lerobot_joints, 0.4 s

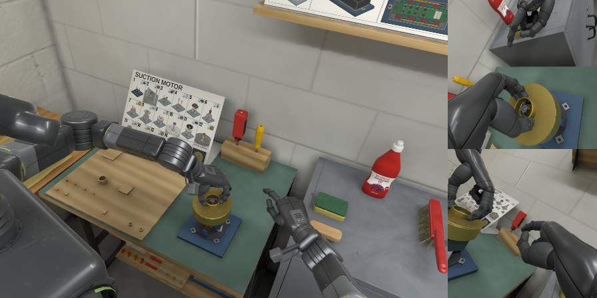R joints 94 55 -125 88 -138 -29 -133, 551 -186 154, 34 56 -76, 49 58 65, 0, tips 33 78 95, 29 110 121, 6 40 64, -10 37 58, -22 37 55. L joints 75 23 -81 104 48 -71 48, 474 -24 150, 2 2 -100, -84 55 -1, 38, tips 15 -19 124, 24 -71 125, 6 -73 125, -10 -43 56, -22 -42 51. Torso joints 318. Base. Camera -24 -387 868, 63 43 -64, 61 -79 7
{"right_j1.pos": 93.8, "right_j2.pos": 54.8, "right_j3.pos": -124.6, "right_j4.pos": 88.0, "right_j5.pos": -138.3, "right_j6.pos": -28.8, "right_j7.pos": -133.0, "right_grip.pos": 0, "right_thumb_x.pos": 33.0, "right_thumb_y.pos": 77.9, "right_thumb_z.pos": 95.0, "right_index_x.pos": 28.9, "right_index_y.pos": 110.1, "right_index_z.pos": 121.2, "right_middle_x.pos": 5.7, "right_middle_y.pos": 40.3, "right_middle_z.pos": 64.2, "right_ring_x.pos": -9.8, "right_ring_y.pos": 37.4, "right_ring_z.pos": 58.5, "right_little_x.pos": -22.0, "right_little_y.pos": 37.1, "right_little_z.pos": 55.0, "left_j1.pos": 75.4, "left_j2.pos": 23.5, "left_j3.pos": -80.7, "left_j4.pos": 104.1, "left_j5.pos": 48.4, "left_j6.pos": -70.9, "left_j7.pos": 48.2, "left_grip.pos": 39, "left_thumb_x.pos": 15.0, "left_thumb_y.pos": -19.4, "left_thumb_z.pos": 124.3, "left_index_x.pos": 23.8, "left_index_y.pos": -71.4, "left_index_z.pos": 125.2, "left_middle_x.pos": 6.2, "left_middle_y.pos": -73.1, "left_middle_z.pos": 124.9, "left_ring_x.pos": -9.9, "left_ring_y.pos": -42.7, "left_ring_z.pos": 55.6, "left_little_x.pos": -21.9, "left_little_y.pos": -42.2, "left_little_z.pos": 50.8, "t1.pos": 318.3, "forward.pos": 0.0, "left.pos": 0.0, "turn_left.pos": 0.0}

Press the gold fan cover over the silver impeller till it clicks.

{"right_j1.pos": 93.9, "right_j2.pos": 54.8, "right_j3.pos": -124.7, "right_j4.pos": 88.1, "right_j5.pos": -138.3, "right_j6.pos": -28.7, "right_j7.pos": -132.9, "right_grip.pos": 0, "right_thumb_x.pos": 32.9, "right_thumb_y.pos": 78.1, "right_thumb_z.pos": 94.8, "right_index_x.pos": 29.1, "right_index_y.pos": 109.8, "right_index_z.pos": 121.0, "right_middle_x.pos": 5.7, "right_middle_y.pos": 39.5, "right_middle_z.pos": 64.3, "right_ring_x.pos": -9.8, "right_ring_y.pos": 37.0, "right_ring_z.pos": 58.8, "right_little_x.pos": -21.9, "right_little_y.pos": 37.1, "right_little_z.pos": 54.9, "left_j1.pos": 75.4, "left_j2.pos": 23.4, "left_j3.pos": -80.9, "left_j4.pos": 104.1, "left_j5.pos": 48.5, "left_j6.pos": -71.3, "left_j7.pos": 48.1, "left_grip.pos": 24, "left_thumb_x.pos": 17.2, "left_thumb_y.pos": -46.5, "left_thumb_z.pos": 117.3, "left_index_x.pos": 22.1, "left_index_y.pos": -59.0, "left_index_z.pos": 122.5, "left_middle_x.pos": 6.1, "left_middle_y.pos": -60.6, "left_middle_z.pos": 120.9, "left_ring_x.pos": -10.4, "left_ring_y.pos": -42.2, "left_ring_z.pos": 56.1, "left_little_x.pos": -21.3, "left_little_y.pos": -41.4, "left_little_z.pos": 51.4, "t1.pos": 317.8, "forward.pos": 0.0, "left.pos": 0.0, "turn_left.pos": 0.0}
